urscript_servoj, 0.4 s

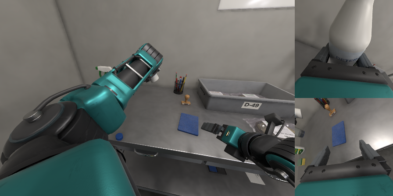R joints 60 12 -69 107 -142 64 63, 454 142 107, 46 65 -61, 51 -75 -41, 94. L joints 107 28 133 65 164 50 -101, 572 717 173, 87 49 -9, 46 -72 52, 75. Torso joints 197. Camera 91 75 416, 49 71 -51, 82 -57 0
servoj([1.0480, 0.2040, -1.2068, 1.8612, -2.4798, 1.1240, 1.1005]) # right
rq_move(0) # right
servoj([1.8702, 0.4873, 2.3198, 1.1325, 2.8642, 0.8656, -1.7661]) # left
rq_move(51) # left
set_torso([0.197])

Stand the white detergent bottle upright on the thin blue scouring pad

servoj([1.0478, 0.2044, -1.2068, 1.8629, -2.4805, 1.1243, 1.1011]) # right
servoj([1.9073, 0.3291, 2.3056, 1.3931, 2.8408, 1.1054, -1.9962]) # left
rq_move(77) # left
